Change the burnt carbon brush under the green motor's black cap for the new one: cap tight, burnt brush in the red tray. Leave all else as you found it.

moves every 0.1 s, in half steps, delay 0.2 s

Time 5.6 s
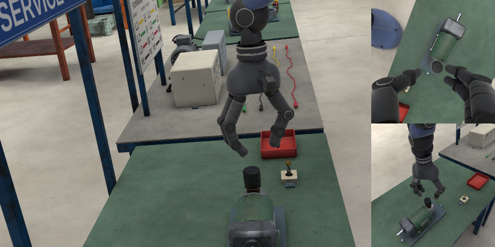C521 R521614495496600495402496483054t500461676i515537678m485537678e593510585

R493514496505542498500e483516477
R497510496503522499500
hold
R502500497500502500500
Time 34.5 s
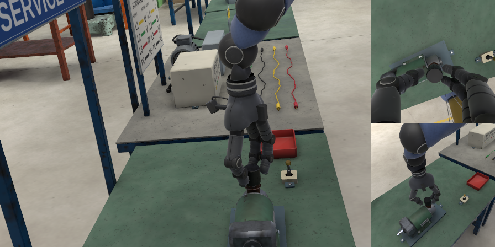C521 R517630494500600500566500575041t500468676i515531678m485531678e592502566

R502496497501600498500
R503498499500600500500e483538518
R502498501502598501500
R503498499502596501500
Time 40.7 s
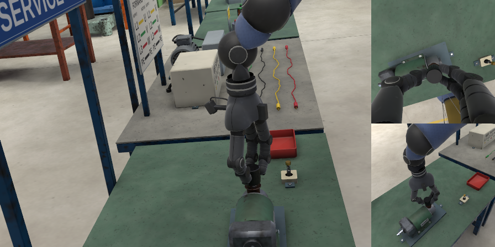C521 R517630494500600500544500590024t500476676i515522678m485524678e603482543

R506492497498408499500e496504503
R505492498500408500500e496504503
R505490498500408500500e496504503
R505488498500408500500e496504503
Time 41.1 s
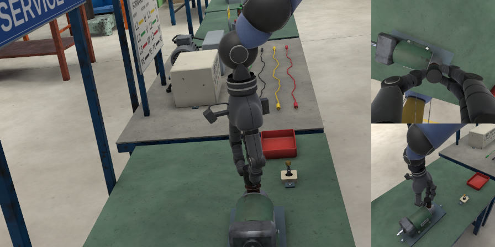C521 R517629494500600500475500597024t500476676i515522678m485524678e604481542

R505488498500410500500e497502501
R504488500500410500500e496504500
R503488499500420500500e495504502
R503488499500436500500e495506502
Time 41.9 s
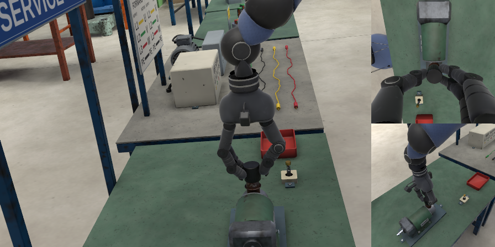C521 R518628495499600500402499519024t500477676i515523678m485524678e605480543

R501498498500500500500t500517494i500486495m500485495
hold
R501490498
R501474498
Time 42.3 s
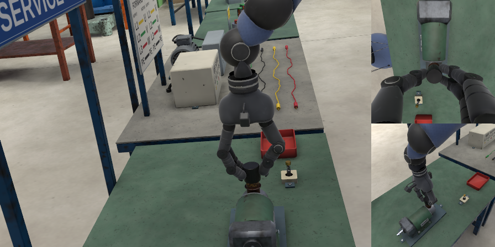C521 R518628495500600500402500519025t500476676i515523678m485524678e604481543

R502458497
R502450497
R497452501500502500500
R487468507501508498500
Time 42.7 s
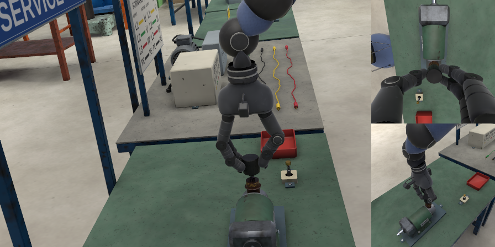C521 R518622495500600500402500519025t500476676i515523678m485524678e607478543

R477490512501514498500
R463514521500520500500
R454534529500526500500
R445552533500532500500e443568521
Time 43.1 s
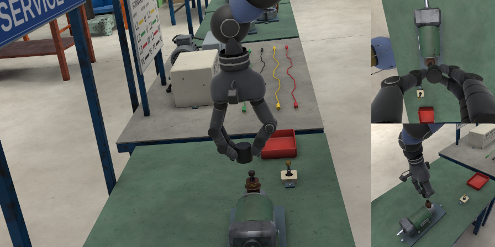C521 R514617497500600500404500527025t500476676i515523678m485524678e608477543

R439566535502534501500t500519492i500484494m500483494e437580522
R439572535501534503500t500522491i500482494m500481493e439584519
R446574532501532503500t500524490i500480493m500479492e444586514
R448576531501530503500t500525489e448588512
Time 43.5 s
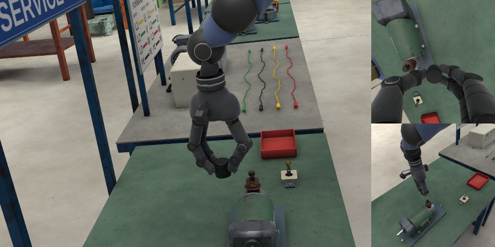C521 R501630505501600500413501549025t500476676i515522678m485524678e597490547

R452576528501528503500e452586508
R462568522501524503500e457578503
R473558515501516503500e465568506
R485542506501508503500e474558510
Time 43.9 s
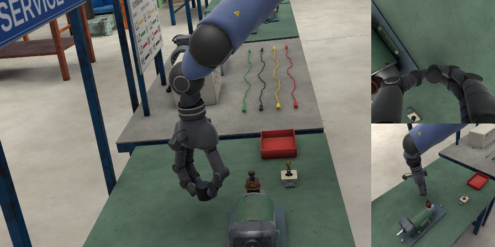C521 R489648512501600500427501568024t500476676i515522678m485524678e586507550

R496532503501504503500e480550516
R500524500t500521491i500483493m500482493e486536508
R503518499t500517494i500486496m500485495e488526498
hold
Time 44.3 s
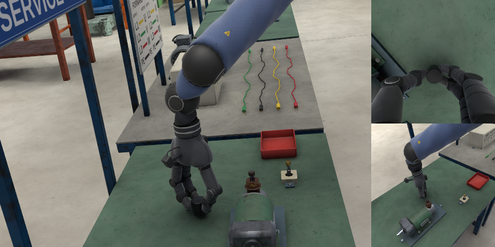C521 R486657514500600500431500572024t500476676i515522678m485524678e581519553

R502500497
Ri500486495
hold
Rt500512496i500491497m500490497
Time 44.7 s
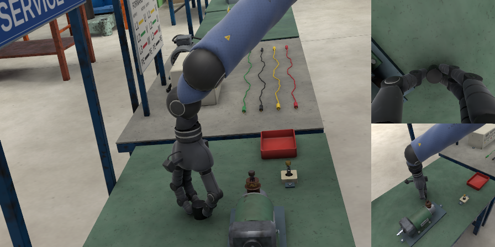C521 R486659514500600500431500572025t500476676i515522678m485524678e580520554

Rt500503499i500498499m500498499
Rt500499500i500501500m500501500
Rt500498500i500502500m500502500
Rt500497500i500503500m500503500
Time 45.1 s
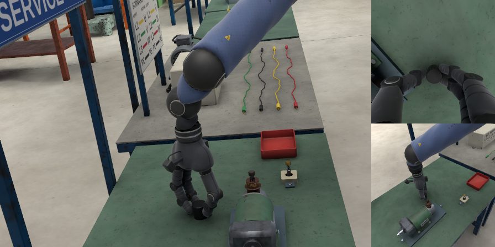C521 R486659514500600500431500572027t500475676i515523678m485525678e580520554

Rt500495500i500507500m500505500
Rt500493500i500509500m500506500
Rt500495500i500506500m500504500
Ri500502500
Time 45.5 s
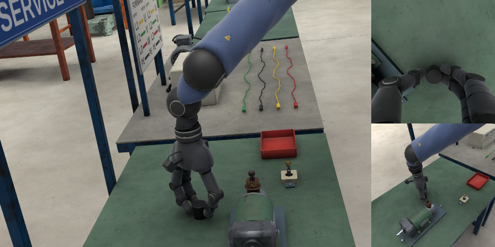C521 R486659514500600500431500572035t500471677i515528678m485529678e580521554

hold
R501490498
R501474498
R503456499
R504446497
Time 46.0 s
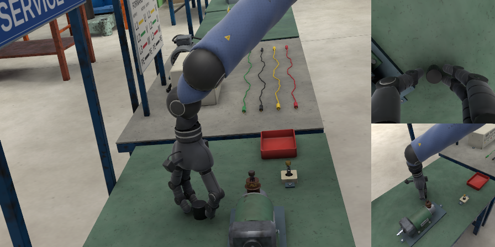C521 R486659514500600500431500572043t500467677i515532678m485532678e581520554

R507438495501500503500
R517430489499502511500
R532420484496502523500
R550416480495502534500
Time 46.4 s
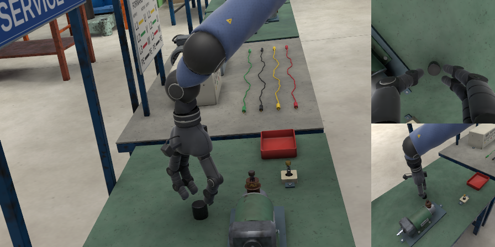C521 R486648514499600500431499572043t500467677i515532678m485532678e584513554

R562414471493504542500
R570420466490504547500e569444598
R573428463488504550500e560472607
R577436460488504555500e552482588
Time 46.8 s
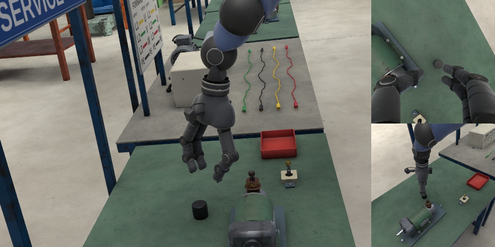C521 R496630509474597497435485574043t500467677i515532678m485532678e598495570

R575448459488504555500e538488560
R573468460487502552500e512518552
R565490465487502548500e488536534
R550518473490502538500e470544509
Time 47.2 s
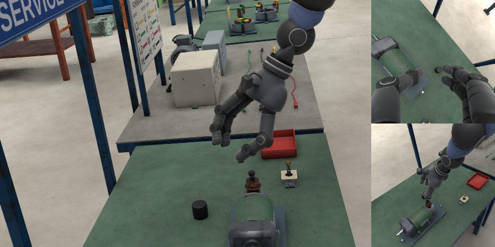C521 R511616501438577490447467578043t500467677i515532678m485532678e610488588

R534534480494502527500e457562508
R518540487497500514500e457574520
R508534493499500506500e470556517
R503518499e485530510
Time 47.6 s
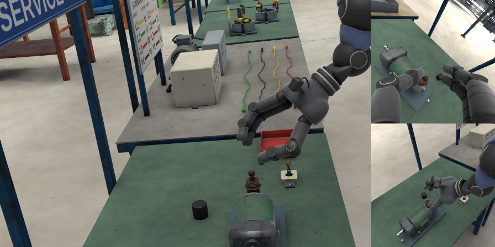C521 R522617495418556486459460582043t500467677i515532678m485532678e605497591

R504504497
hold
hold
hold
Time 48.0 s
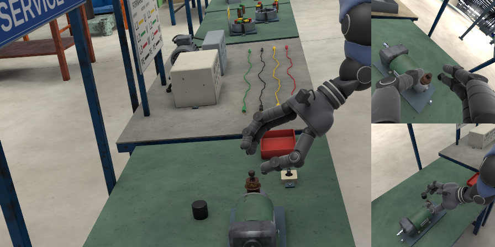C521 R523622495416553486460459582043t500467677i515532678m485532678e601503593

hold
hold
hold
hold
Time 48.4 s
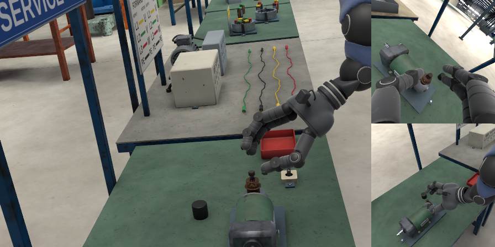C521 R523622495417553486460459582043t500467677i515532678m485532678e601503593

R495508497t500505500i500494500m500494500
R488518498
R486522497t500505500i500494500m500494500
R488522498t500505500i500496500m500495500
R489520499t500505499i500495499m500496499
R492514498t500502500i500498500m500498500
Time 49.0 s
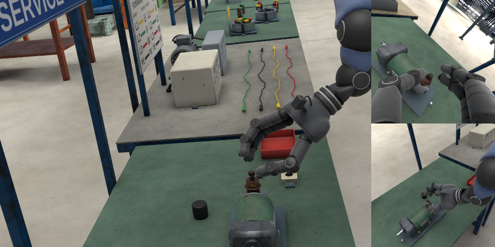C521 R520625495417553486460459582033t500471677i515526678m485526678e599507593

R497508498t500501500
hold
hold
hold
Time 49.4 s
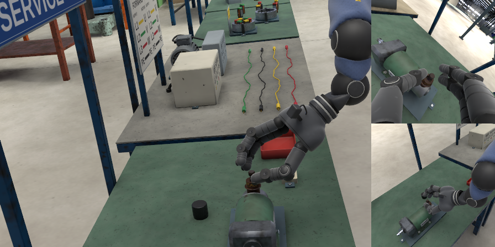C521 R518629495417553486460459582026t500475676i515523678m485523678e597510593

hold
Rt500504500i500495500m500495500
Ri500494500m500494500
Rt500505500i500494500
Rt500504500i500494499m500494499
Rt500504501i500494500m500494500
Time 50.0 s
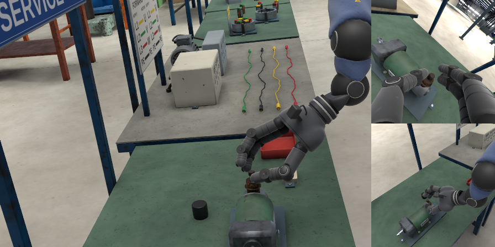C521 R518629495417553486460459582020t500478676i515520678m485520678e597511593

Rt500504500i500495500
Rt500499500i500495500m500495500
Rt500499500i500494500m500495500
Ri500495500m500499500
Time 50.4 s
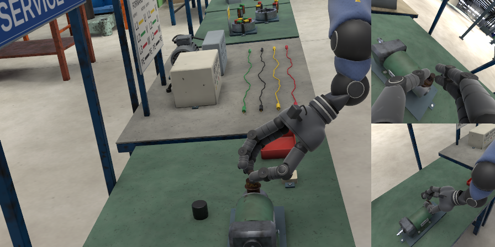C521 R518629495417553486460459582010t500482677i515514678m485514678e597511593

Rt500504499i500499499m500499499
Rt500506498i500500499m500498499
R503498495
R502494492i500499500m500496499
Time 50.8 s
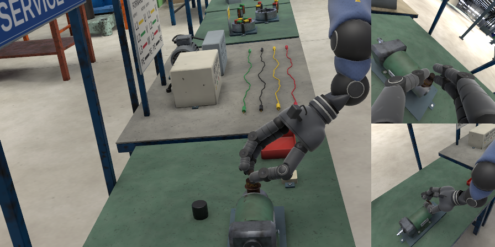C521 R518629495417553486460459582007t500481677i515508678m485512679e597511593

R503480495
R502464497
R503456499e519474506
R503454499
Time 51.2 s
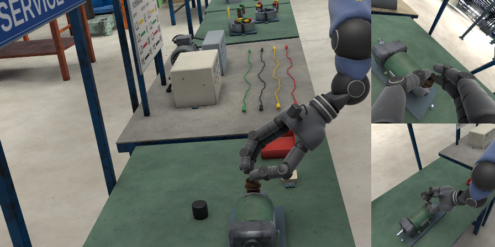C521 R518628494417553486460459582005t500483676i515508677m485513679e597509593

R503458499
R502466505499502497500
R505478524496506491500
R511490543493508484500
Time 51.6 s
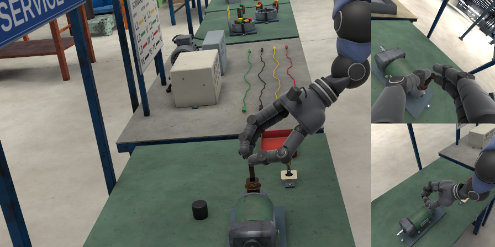C521 R519619495417553486460459582005t500483676i515508677m485512679e602503594

R517498564490512481500e539500565
R519504581488516477500e547502572
R521508590488520473500
R523512591489522471500
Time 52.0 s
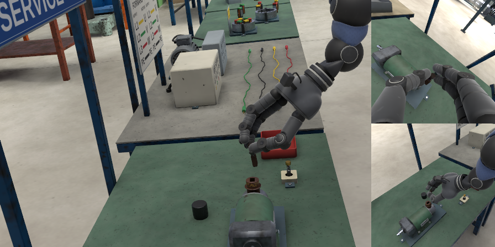C521 R521617504422561488461468586005t500483676i515508677m485512679e609501603

R522514592489522471500e547514567
R522516592491524472500e543520563
R521518594492524473500e534548571
R521520594493526471500m500495498e529550567
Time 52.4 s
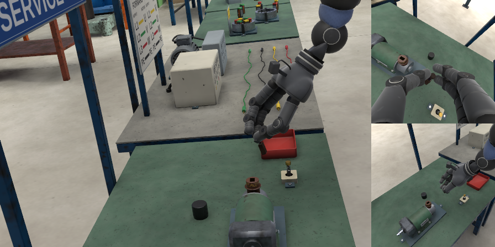C521 R525620525434575492471484594005t500483676i515508677m485512679e620503619

R520522596493528471500e528530548
R522522592495528472500e526518535
R522522592498526474500e520536538
R522524592500528475500e513552542
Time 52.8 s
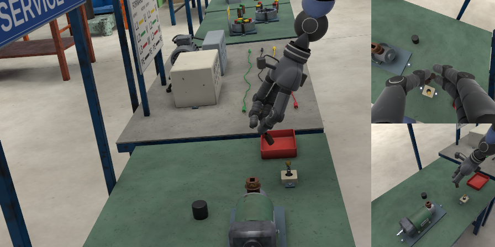C521 R530625547451587498487495599004t500483676i515508677m485512679e627510632

R522528597500530475500e510540531
R520528596500530475500e506522517
R520530591503530474500e501516510
R519530589504528477500e495516504
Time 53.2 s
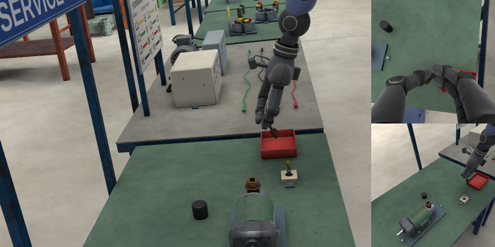C521 R535632569468595504508498600004t500483676i515508677m485512679e632518641

R519530581504526480500
R517528569507522483500
R512526548507516488500
R506520526504508493500
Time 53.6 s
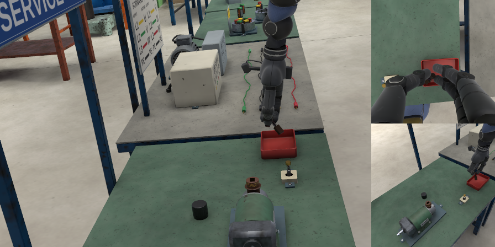C521 R540639589486599509528495596004t500483676i515508677m485512679e633521643

R503510511502504497500t500502500
R502500501503502499500
hold
hold
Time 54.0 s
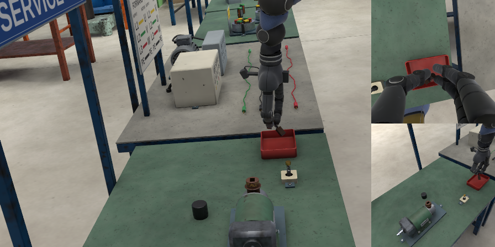C521 R542644597494599512535491593005t500483676i515508677m485512679e632524643

R501512498
R501526498
R502534497
R502532497
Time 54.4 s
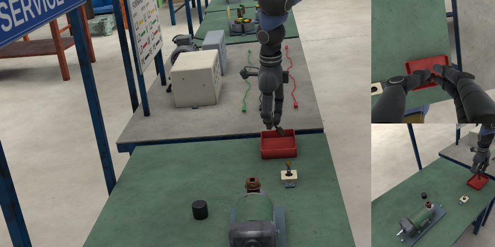C521 R541645597494599513535490593005t500483677i515508677m485512678e631524643

R503526499e493514501
R503520499
R502510497
hold
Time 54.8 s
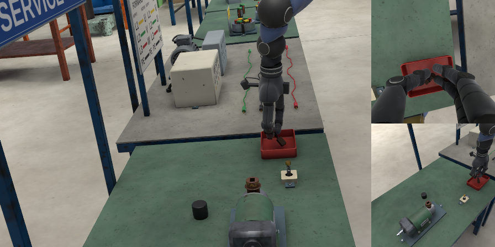C521 R541653597494599513535490593005t500483677i515508677m485512678e629528643

hold
hold
hold
R501498498500498500500t500501499m500498499
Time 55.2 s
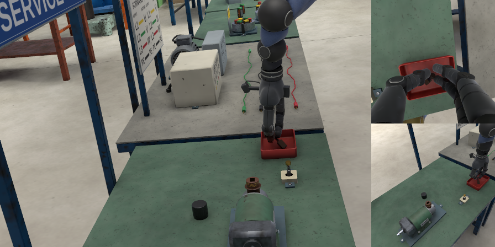C521 R541655597494599513535490593005t500483677i515508677m485512678e628528643

Rt500501500m500499500
R502496497t500498500i500502500m500502500
R502492497500498500500t500497500i500503500m500503500
R501476498500500500500t500496500i500505500m500504500
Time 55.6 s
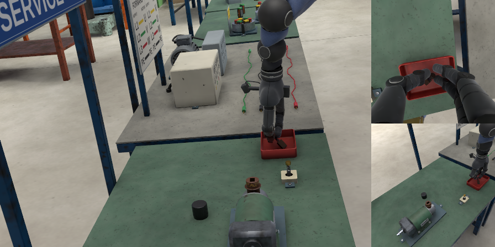C521 R541655597494599513535490593005t500483677i515508677m485512679e628528643

R502462497t500493500i500512501m500509500
R504458493500502500500t500493500i500514501m500510500
R502460488500500500500t500496499
R504464468499496497500i500506500
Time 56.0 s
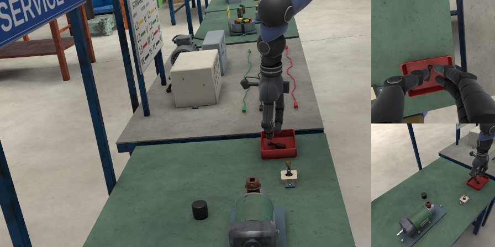C521 R541651596494599513535490593014t500478677i515513678m485517679e630527643

R506470444497494496500e484484480
R506474423495490497500e477480471
R508476408494488494500e471486470
R509480402494488494500e466494470
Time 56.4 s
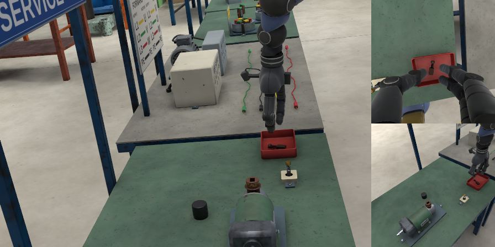C521 R542643590494599511532491594028t500474676i515524678m485525679e629522640

R511486398491488495500e464496466
R510490400491488495500
R510496400493488496500
R508504411493488496500
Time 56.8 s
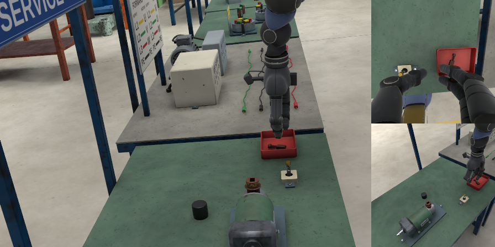C521 R544640569497600506523495597028t500474676i515524678m485525679e622519633

R509508427493490496500
R506512453495494497500e479510484
R504516472
R503508486497498501500
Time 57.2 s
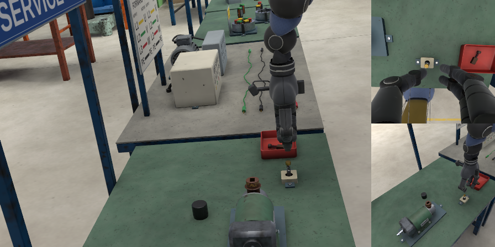C521 R546640549500600502515498599028t500474676i515524678m485525679e614519625

hold
R501496498
hold
hold
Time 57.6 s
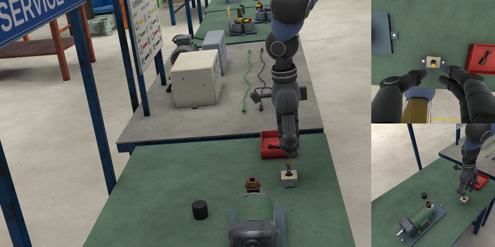C521 R546643546500600500513500599028t500474676i515524678m485525679e612520624

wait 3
R503510499i500499500m500497499
R503524499t500505499i500495499m500494498
R503530499t500501500i500498499m500497499
R503530499t500506499i500495499m500495499
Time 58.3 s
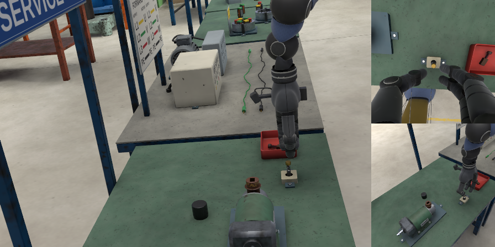C521 R546644546500600500513500599028t500474676i515524678m485524679e612521624

R504528497t500500501i500499500m500500501
R502520497t500504499i500496499m500497499
R502510497t500498501i500502501m500503501
hold
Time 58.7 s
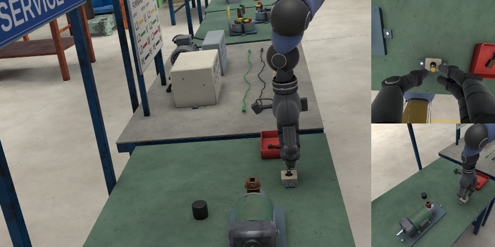C521 R546651546500600500513500599019t500479676i515520677m485519677e610525624

Rm500503501
hold
Rt500504500i500496500m500496500
Rt500505500i500495500m500495500
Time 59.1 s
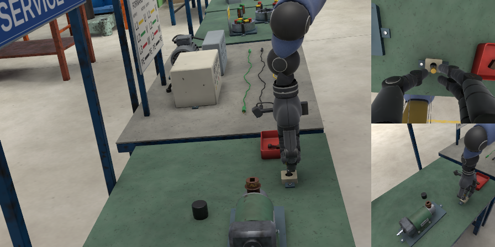C521 R546653546500600500513500599022t500477676i515521678m485522678e609526624

Ri500495500m500495500
Rt500505500i500495500m500495500
Rt500505500i500495500m500495500
Rt500505500i500495500m500495500
Rt500499500i500499500m500495500
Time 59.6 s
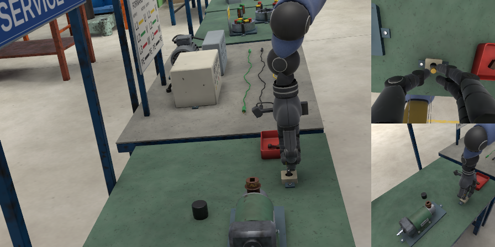C521 R546653546500600500513500599012t500482676i515516678m485517678e609526624

Rt500499500m500495500
Ri500500499m500495500
Rt500503499i500497499m500499499
Rt500506498i500495498m500498498
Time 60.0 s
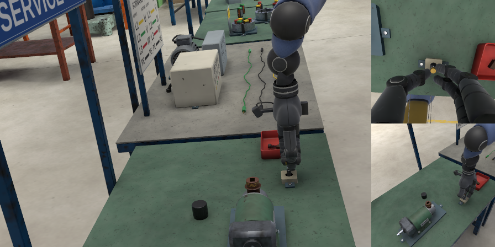C521 R546653546500600500513500599007t500483677i515515679m485511678e609526624

Rt500506498
R501494498
R501482498i500494498
R501468498
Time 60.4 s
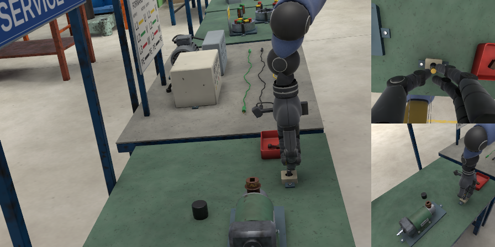C521 R546653546500600500513500599004t500485676i515514678m485508677e609526624

R502460497e510478499
R501458494
R493458480500502500500
R486458463
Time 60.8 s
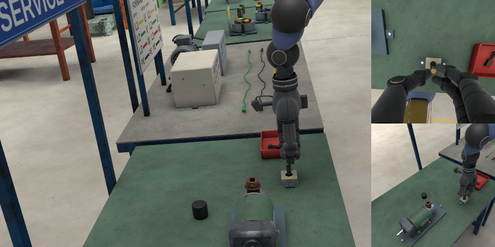C521 R546647546500600500513500599003t500486676i515514678m485508676e611523624

R475454442503502499500
R470452426503504499500
R466452417500504500500e464478434
R465454414500504500500e464478429
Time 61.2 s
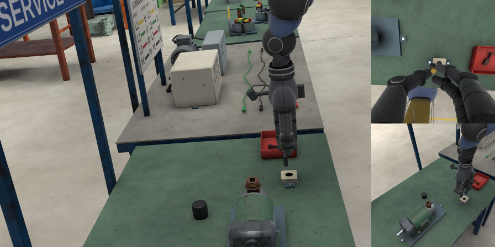C521 R543638538500600500514500599003t500486676i515514678m485508676e608518617

R465454412500504500500e462482424
R463456411500504500500e466480421
R463460411499504502500e475458408
R463460411499504502500e479458406
